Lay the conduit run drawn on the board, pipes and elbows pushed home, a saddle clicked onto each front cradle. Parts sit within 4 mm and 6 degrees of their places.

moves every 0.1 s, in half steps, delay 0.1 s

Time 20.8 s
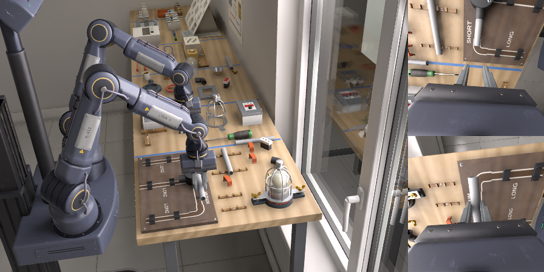C531 R479744561500600500401500486018e420636547 L468726638500600500401500485031e398635653

R493528503 L489506557
R498516500 L491508533
R498508498 L495502509
R498502498
hold
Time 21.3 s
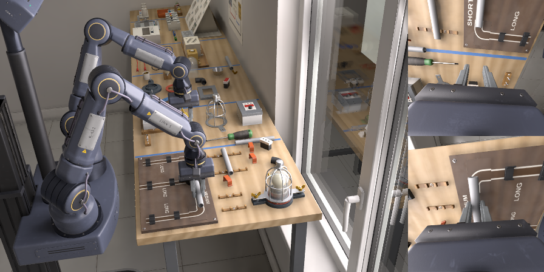C531 R478748562500600500401500486018e421637548 L466728646500600500401500485031e396635655

hold
hold
R498504498
R498508498
R498510500
R498510500
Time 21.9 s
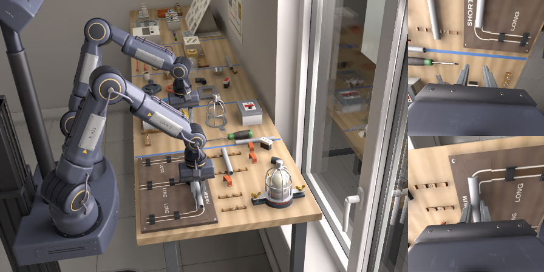C531 R479750562500600500401500486018e422638549 L466728646500600500401500485031e396635655

R496510497
R496510499
R498508502
R497506506
R497504508
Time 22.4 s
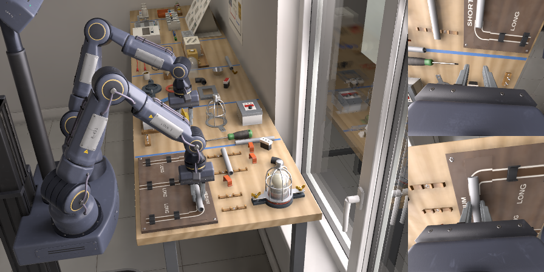C531 R478753563500600500401500486018e424639550 L466728646500600500401500485031e396635655

R497500510
R497498510
R497498510
R497498510
R496500512
